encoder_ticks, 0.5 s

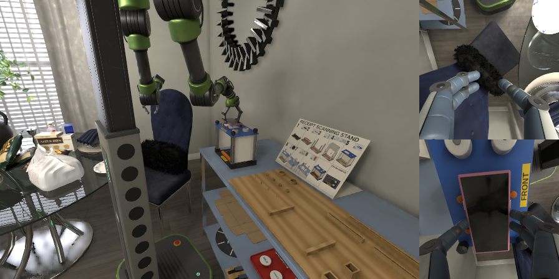R joints -38 27 72 -32 -76 -125, 581 100 248, -1 0 -100, -96 27 1, 69, tips 0 -44 145, 12 42 146, -12 42 146. L joints 59 12 95 -42 -109 -94, 248 639 253, 0 0 -100, -93 37 0, 32, tips 0 25 145, 12 -25 146, -12 -25 147. Torso joints 831. Base. Camera -256 -867 582, 53 77 -34, 82 -57 -2
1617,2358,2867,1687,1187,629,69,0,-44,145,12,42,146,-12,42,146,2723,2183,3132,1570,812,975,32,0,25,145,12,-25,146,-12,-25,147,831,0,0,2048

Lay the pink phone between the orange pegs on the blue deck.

1616,2354,2835,1680,1221,648,55,0,-32,144,12,33,146,-12,32,145,2723,2184,3132,1570,812,975,33,0,25,145,12,-25,146,-12,-25,147,831,0,0,2048
